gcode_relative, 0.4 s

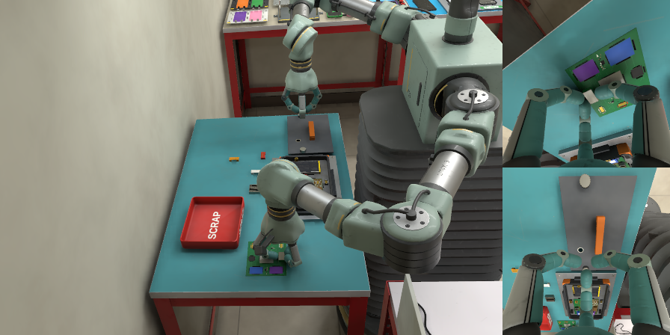R 390 -121 95, 0 0 -100, -87 49 0, 17, tips 0 -16 133, 14 9 133, -14 9 132. L 442 358 2, 0 0 -100, 100 1 0, 14, tips 0 22 131, 8 -8 130, -9 -7 131. Base. Camera 403 1055 825, 10 -78 -62, -99 -6 -9

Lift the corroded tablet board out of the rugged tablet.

T1 G91 G1 X0.0 Y0.0 Z0.0 A0.0 B0.0 C0.0 S16.7
T2 G91 G1 X0.4 Y-0.6 Z0.8 A0.0 B0.0 C0.0 S19.3
T2 M100 (thumb) 0.0 -3.1 0.9
T2 M100 (index) 5.9 -1.4 1.4
T2 M100 (middle) -6.0 -1.9 1.8
